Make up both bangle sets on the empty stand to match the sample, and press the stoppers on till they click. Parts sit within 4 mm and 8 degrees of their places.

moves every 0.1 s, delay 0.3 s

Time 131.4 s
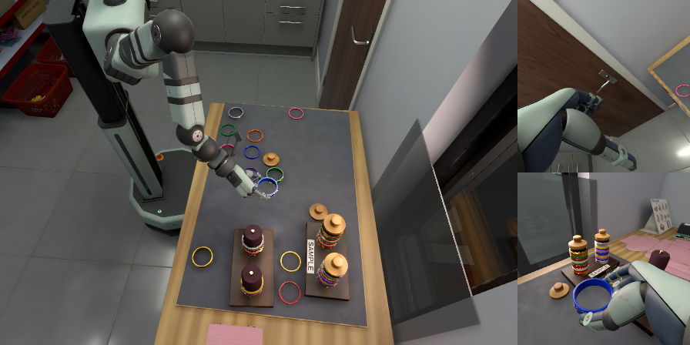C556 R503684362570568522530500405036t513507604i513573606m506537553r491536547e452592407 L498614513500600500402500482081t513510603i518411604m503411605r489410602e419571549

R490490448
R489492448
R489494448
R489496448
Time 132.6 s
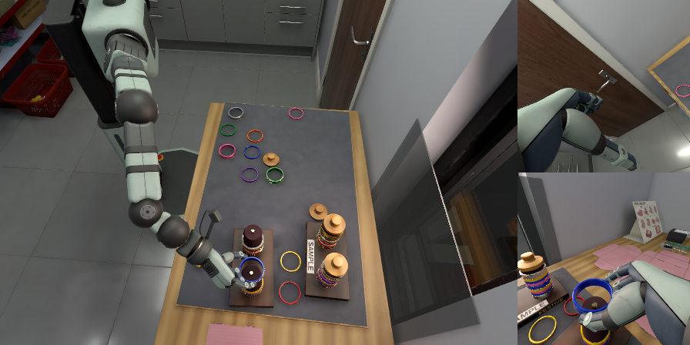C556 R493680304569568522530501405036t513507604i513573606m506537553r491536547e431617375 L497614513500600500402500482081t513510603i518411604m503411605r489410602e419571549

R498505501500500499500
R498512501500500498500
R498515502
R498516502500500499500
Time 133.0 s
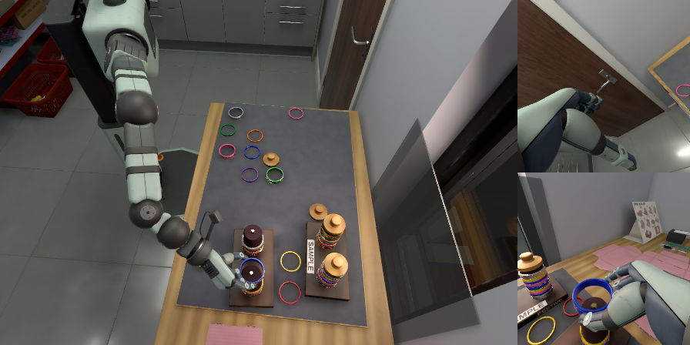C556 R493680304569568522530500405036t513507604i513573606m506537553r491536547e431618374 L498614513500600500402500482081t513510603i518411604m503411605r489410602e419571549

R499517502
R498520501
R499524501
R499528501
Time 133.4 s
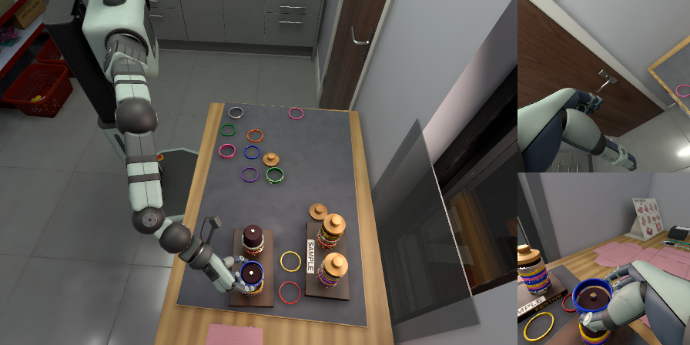C556 R493687304571567522530500405036t513507604i513573606m506537553r491536547e429622373 L498614513500600500402500482081t513510603i518411604m503411605r489410602e419571549

R499524501
R498518501
R498509502
hold
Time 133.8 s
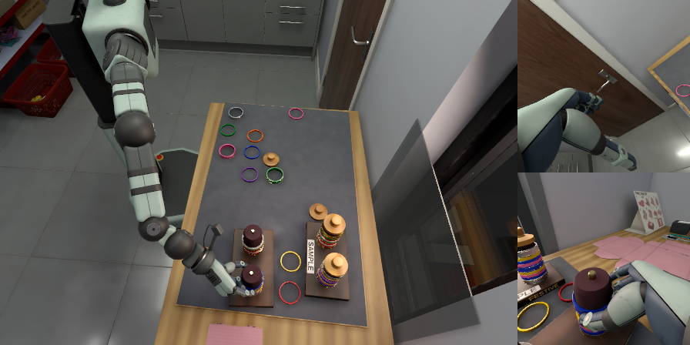C556 R493698304571567522530500405036t513506604i513572606m506537553r491536547e427631371 L497614513500600500402500482081t513510603i518411604m503411605r489410602e419571549

R499499502
hold
R498499502501500500500
hold
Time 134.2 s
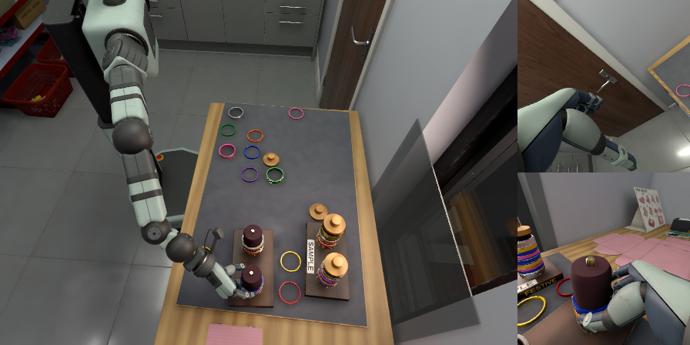C556 R492702304571567522530499405036t513506604i513572606m506537553r491536547e424635370 L497614513500600500402500482081t513510603i518411604m503411605r489410602e419571549

hold
Rt500509500i500493500
R499500502t500503500i500498500
Rt500499500i500501500
R498500501
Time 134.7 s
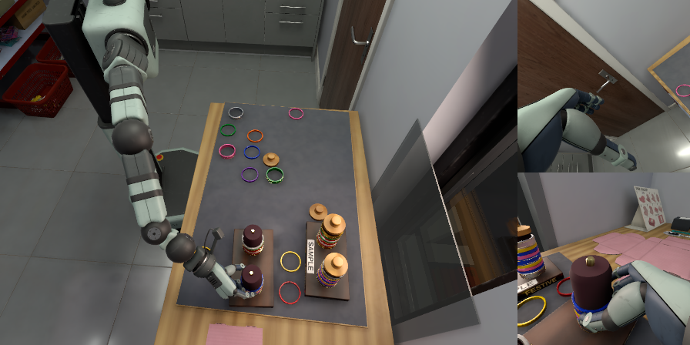C556 R492702304571567523530500405036t513506604i513572606m506537553r491536547e424636370 L497614513500600500402500482081t513510603i518411604m503411605r489410602e419571549

R498500501t500499500
R498497501t500499500i500501500
R497487502t500497500i500503500
R498474502t500492500i500507500m500499503r500499502
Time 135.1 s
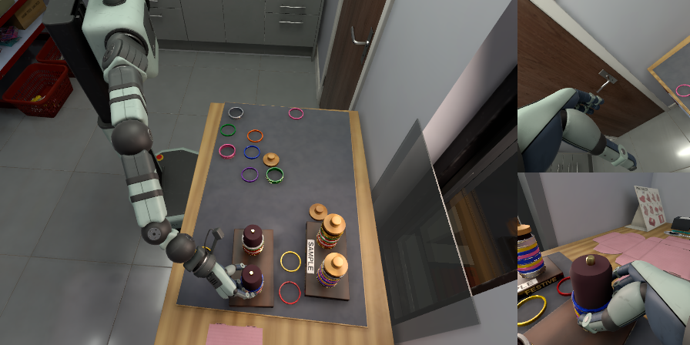C556 R493702304571567523531500405038t513505604i513574606m506537553r491536547e424636370 L497614513500600500402500482081t513510603i518411604m503411605r489410602e419571549

R497459502t500490500i500510499m500500505r500498505
R495450503500499500500t500490499i500511498m500500506r500498506
R497450513500498500500i500507499m500500505r500499505
R501458526500498500500m500500505r500500503
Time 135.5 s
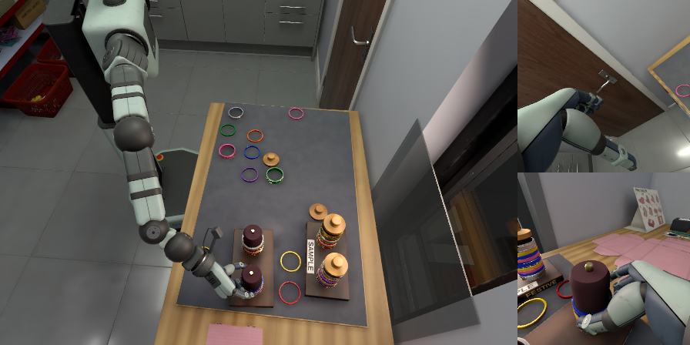C556 R492700304571567523530500405042t513502604i513575606m506537553r491536547e426632371 L498614513500600500402500482081t513510603i518411604m503411605r489410602e419571549

R507473540499497500500r500500502
R512488550499496500500
R514498554500496501500
R514500554501496501500r500500501
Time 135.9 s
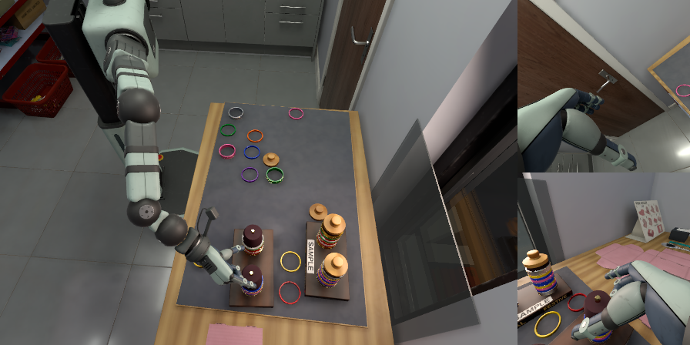C556 R492679309570567524532500405058t513491604i513588604m506537560r491534554e433614377 L497614513500600500402500482081t513510603i518411604m503411605r489410602e419571549

R513501554500496500500
R513502555500496500500
R514505555500496500500e519489527
R514507555500496500500
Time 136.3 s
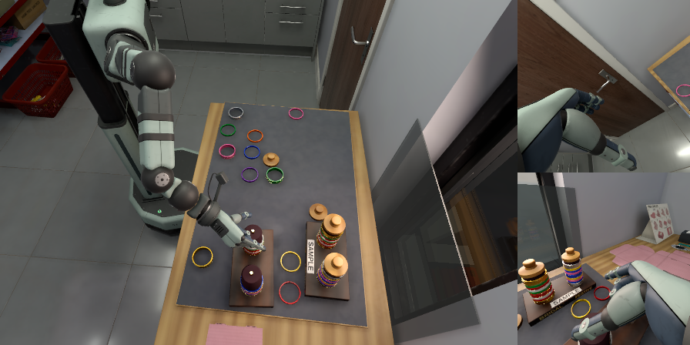C556 R498676331569567527537500407059t513491603i513587604m506537562r491534555e442601389 L498614513500600500402500482081t513510603i518411604m503411605r489410602e419571549

R514510554500496500500
R514512553501496501500
R514513552501496500500
R513513552500496500500
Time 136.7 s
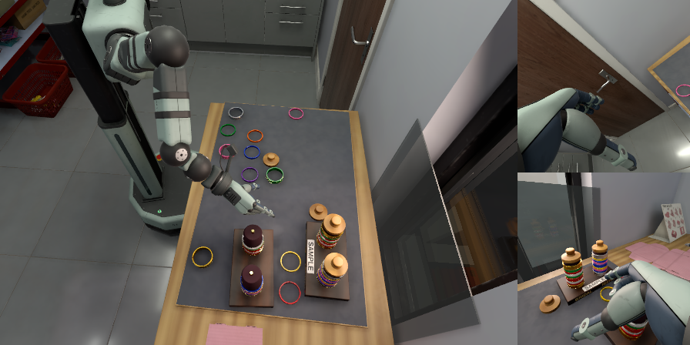C556 R504678354568567530542499409059t513491603i513587604m506537562r491534556e450595400 L497614513500600500402500482081t513510603i518411604m503411605r489410602e419571549

R513513552500496500500
R514513553500496500500e517504529
R514514553500496500500
R514514553500496500500
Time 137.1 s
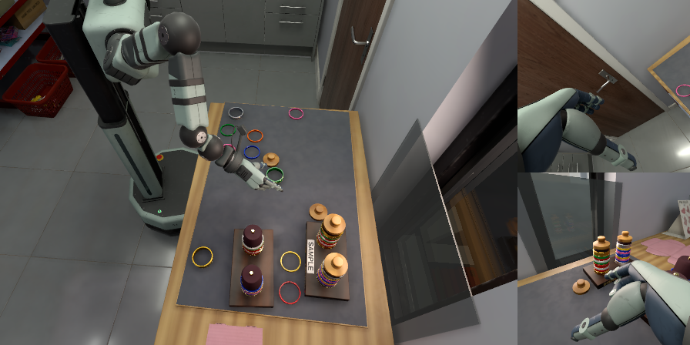C556 R509684376565567534547500412059t513491603i513587604m506537562r491534556e455594410 L498614513500600500402500482081t513510603i518411604m503411605r489410602e419571548

R513513552500496500500
R513513553500496500500
R513513552500496500500
R514514553500496500500
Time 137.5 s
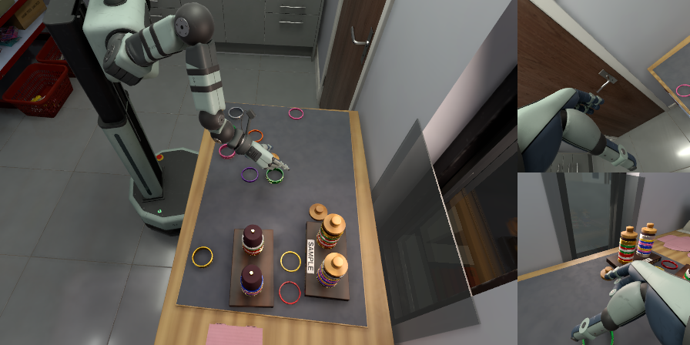C556 R516691398563567538552500414059t513491603i513587604m506537562r491534556e461595422 L498614513500600500402500482081t513510603i518411604m503411605r489410602e419571548

R514514553499496500500e510511532
R514513552499497500500e509513531
R514513552500497500500e508515528
R514514552500497500500e507517526
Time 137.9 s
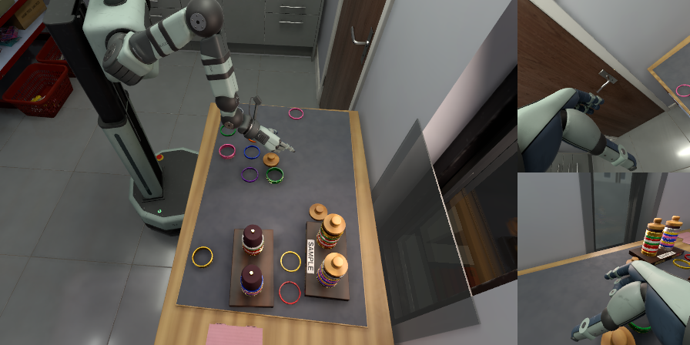C556 R520696417561567541556500417059t513491603i513587604m506537562r491534556e465598435 L497614513500600500402500482081t513510603i518411604m503411605r489410602e419571548

R514514552500496500500e506519526
R513513551500496500500
R513513551499497500500
R513512548499497500500
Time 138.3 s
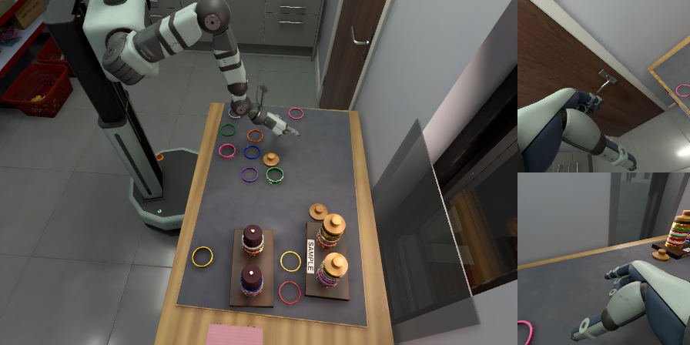C556 R527703443558568545561500421059t513491603i513587604m506537562r491534556e469604447 L498614513500600500402500482081t513510603i518411604m503411605r489410602e419571548

R510510539500497500500
R506507527
R502503514500499500500
R500500504
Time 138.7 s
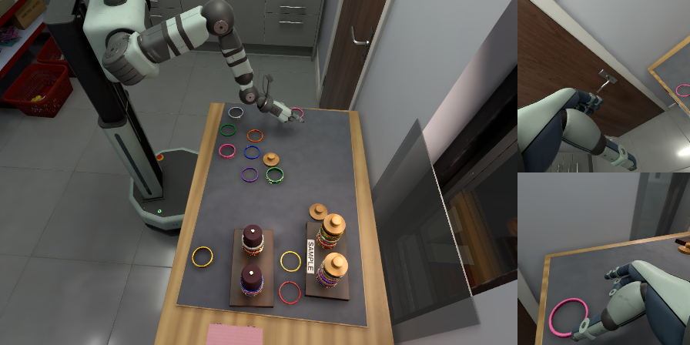C556 R533709464556568547565500424059t513491603i513587604m506537562r491534556e470612458 L497614513500600500402500482081t513510603i518411604m503411605r489410602e419571548

R499499500
hold
hold
hold
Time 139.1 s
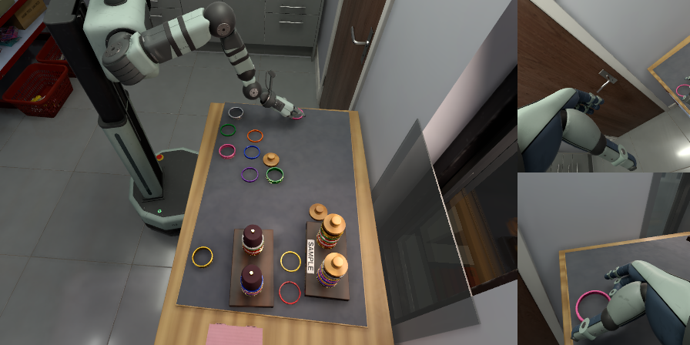C556 R535711472555568548566500425059t513491603i513587604m506537562r491534556e470615461 L497614513500600500402500482081t513510603i518411604m503411605r489410602e419571548

R499500499
R499500498
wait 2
R499499500
hold
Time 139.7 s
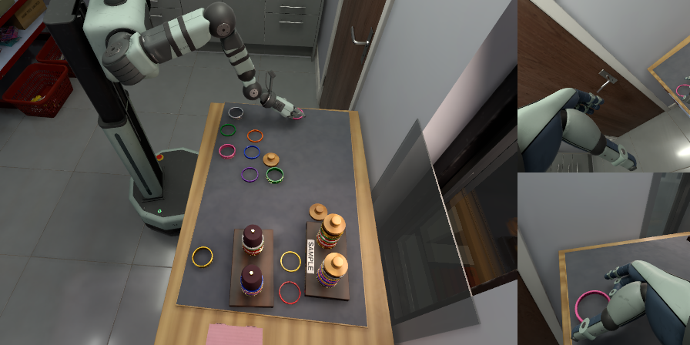C556 R535711471555568548566500425059t513491603i513587604m506537562r491534556e470615461 L497614513500600500402500482081t513510603i518411604m503411605r489410602e419571548

R499506500t500507501i500497501
R499519500t500511501i500493501
R499522500t500513501i500490501
R499513500t500512500i500490500
Rt499505500i500490500
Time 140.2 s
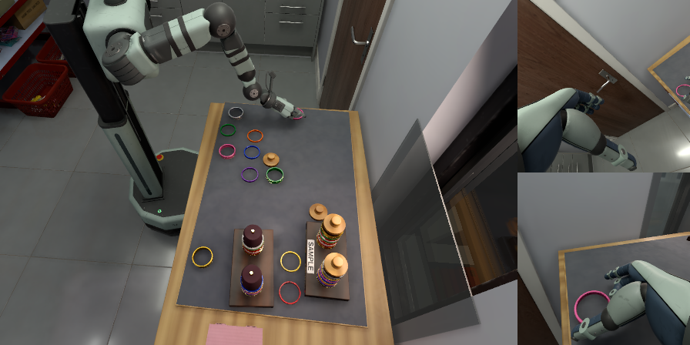C556 R535712471555568548566500425057t513492604i513587605m506537562r491534556e471616461 L497614513500600500402500482081t513510603i518411604m503411605r489410602e419571548

Rt497506500i499491500
Rt497506500i499495500
Ri499496500
Rt497505500i499495500
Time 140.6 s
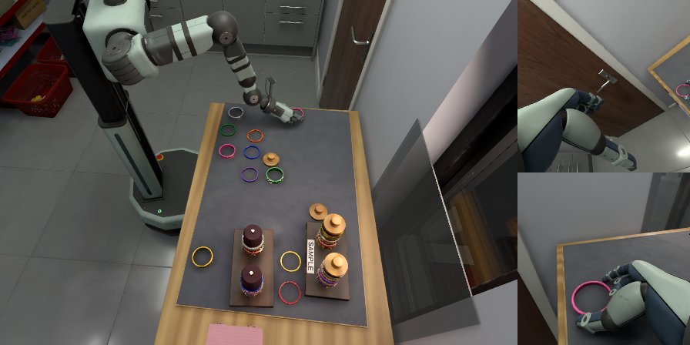C556 R535718471555568549566500425041t515503604i513577605m506537562r491534556e472621461 L497614513500600500402500482081t513510603i518411604m503411605r489410602e419571548

hold
R499495499t497505500
R498483497e496484501
R495474486500502500500t499502500i500499500
R490472469500503500500t502506500i501494500m500500499r500500499
R486476455500504500500t502511500i501489500m500500497r500500497
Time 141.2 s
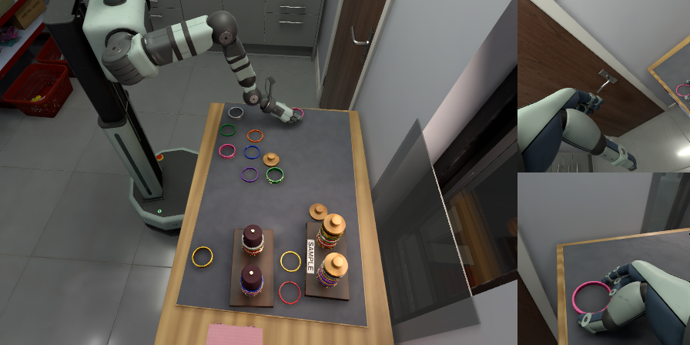C556 R535717471555568548566500425037t514505604i513573605m506537562r491534556e472620461 L497614513500600500402500482081t513510603i518411604m503411605r489410602e419571548

R484481447500504500500t502512500i501488500
R484485445500504500500t501513499i501487499m500500497
R485486446500504500500m500500497r500500498e495484474
R485485446500503500500r500500498e494485475
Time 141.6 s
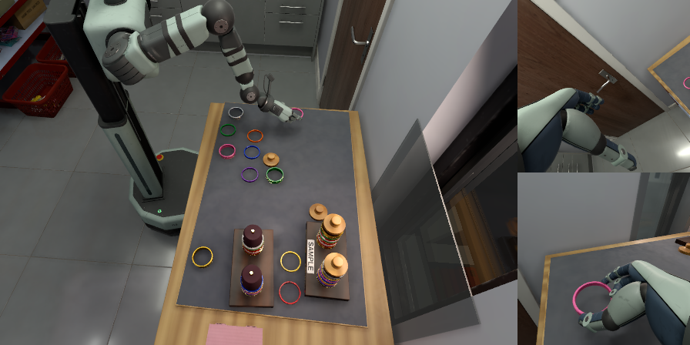C556 R532707459556568546563500423036t514506604i513572605m506537561r491534555e470609455 L497614514500600500402500482081t513510603i518411604m503411605r489410602e419571548

R484485446500503500500m500500497r500500498e494486474
R483485446500504500500
R483485445500504500500m500500498r500500498
R484485446500504500500m500500498
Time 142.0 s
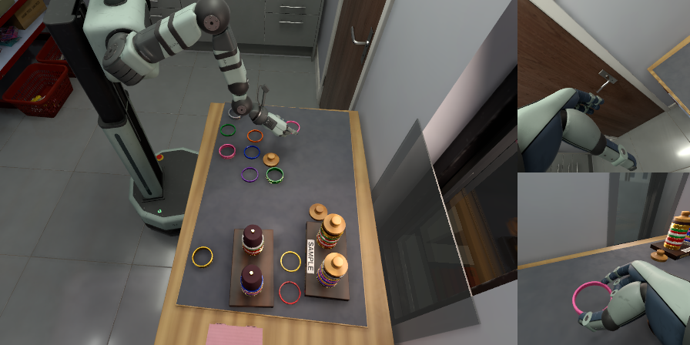C556 R526701436559568543559500419036t514506604i513572605m506537557r491534552e468601444 L498614513500600500402500482081t513510603i518411604m503411605r489410602e419571548

R484485446500504500500
R484486447500504500500m500501498r500501498
R485485447500503499500
R484485447500503499500
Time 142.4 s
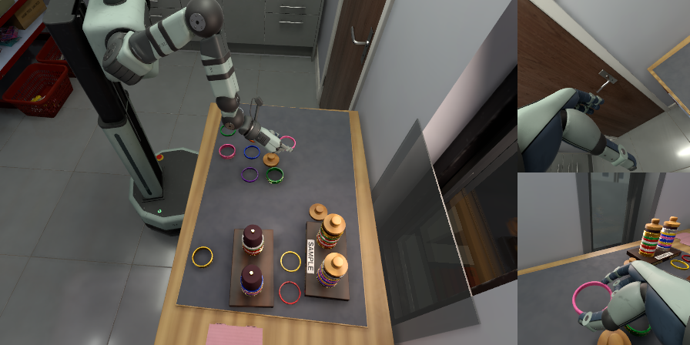C556 R520695412561568539554500416036t514506604i513572605m506537555r491534550e464596431 L497614513500600500402500482081t513510603i518411604m503411605r489410602e419571548

R484485447500504500500e488500473
R484485447500504500500r500501499e488501476
R484484447500504500500e487502475
R484485446500504500500e486503475
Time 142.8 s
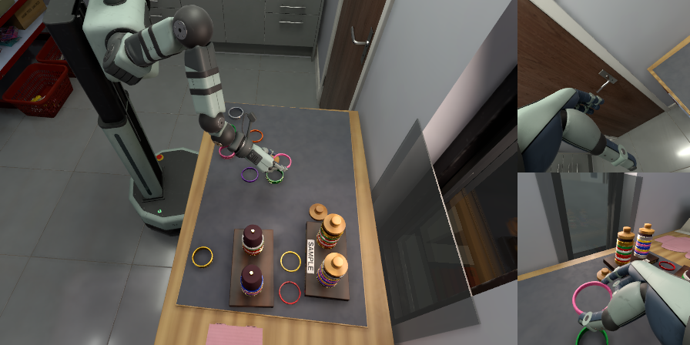C556 R514689389564568536550500413036t514506604i513572605m506538553r491535548e459595416 L498614513500600500402500482081t513510603i518411604m503411605r489410602e419571549

R484486446500504500500e487505475
R484488446500504499500
R484489446499504499500
R483492445499504500500
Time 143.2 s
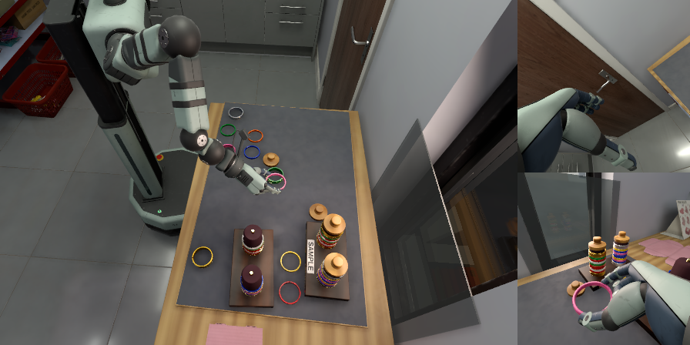C556 R509683366565568533545500411036t514506604i513572605m506538553r491536547e454595406 L498614513500600500402500482081t513510603i518411604m503411605r489410602e419571549

R484493446500504500500
R484494445500505500500
R484496445500505500500
R484498446500504499500
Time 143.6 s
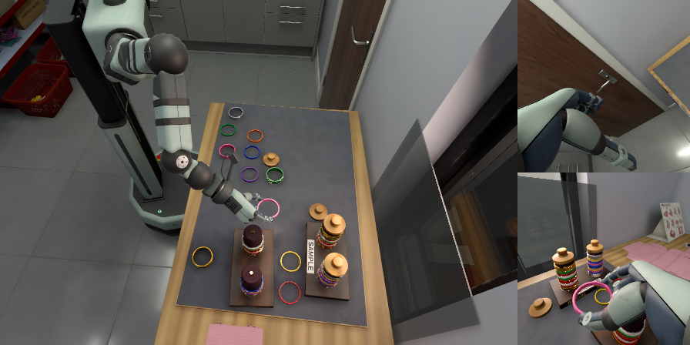C556 R503679342567568529540500408036t514506604i513572605m506538553r491536547e447599395 L497614513500600500402500482081t513510603i518411604m503411605r489410602e419571549

R484499447499504499500
R486502454499504500500
R491506470499503500500
R495507484
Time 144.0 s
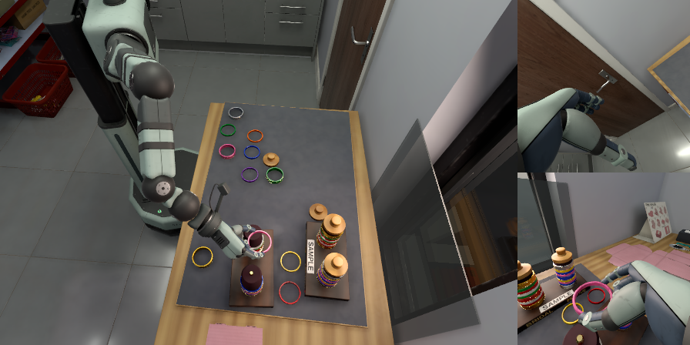C556 R497678319569568525534501406036t514506604i513572605m506538553r491536547e439608382 L498614513500600500402500482081t513510603i518411604m503411605r489410602e419571549

R498503496500501499500
hold
hold
hold
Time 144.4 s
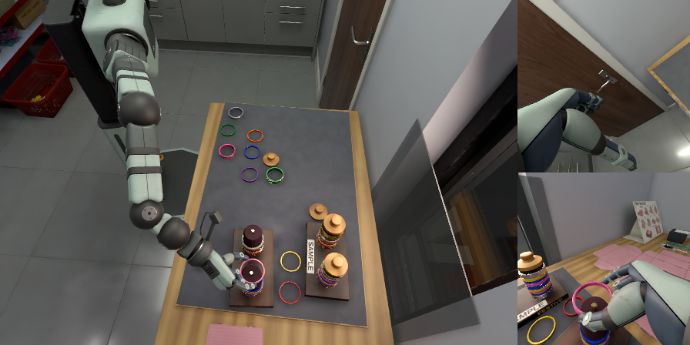C556 R493681304569568522531500405036t514506604i513572605m506538553r491536547e432619374 L497614513500600500402500482081t513510603i518411604m503411605r489410602e419571549

hold
hold
R498498502t502512500i500488500
hold
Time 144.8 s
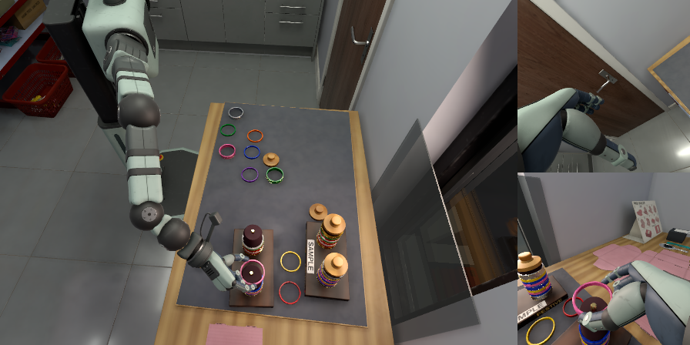C556 R493681304570568522530500405036t514506604i513572605m506538553r491536547e431620374 L498614513500600500402500482081t513510603i518411604m503411605r489410602e419571549

hold
hold
hold
R498506502499500499500t499512499
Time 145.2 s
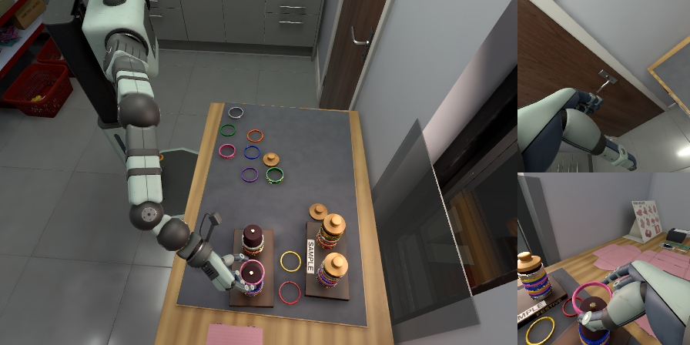C556 R493681304570568522530500405036t515506604i512572605m506538553r491536547e431620374 L498614513500600500402500482081t513510603i518411604m503411605r489410602e419571549

R498513502498500498500
R497517501498500498500
R498518501
R499521502499500499500
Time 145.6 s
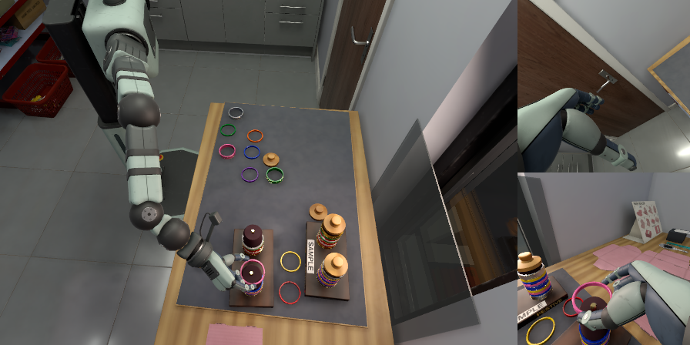C556 R493682304570568522530500405036t516506605i512572606m506538553r491536547e431620374 L497614513500600500402500482081t513510603i518411604m503411605r489410602e419571549

R499523502
R499523501
R499520500
R499511501
